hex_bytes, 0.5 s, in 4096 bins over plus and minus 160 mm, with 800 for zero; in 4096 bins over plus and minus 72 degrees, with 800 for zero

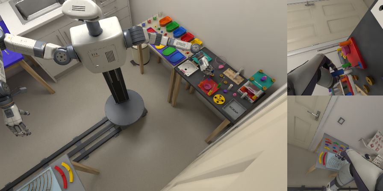R -673 872 312, 0 100 0, 30 0 -95, 96, tips 15 -12 123, 21 106 124, 4 106 125, -13 107 122, -28 104 102. L 464 1162 807, 84 48 -26, 29 1 96, 5, tips 14 -32 124, 16 -59 125, 7 -45 62, -10 -43 56, -22 -42 51. Base. Camera 1276, -5 88 47, 100 6 0

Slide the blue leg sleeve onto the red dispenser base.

800800800800800800000800800800800800800800800800800800800800800800A158029238027FC7FFFFF7FC82280C7FE7DA80E800800800800800800800800800800800800
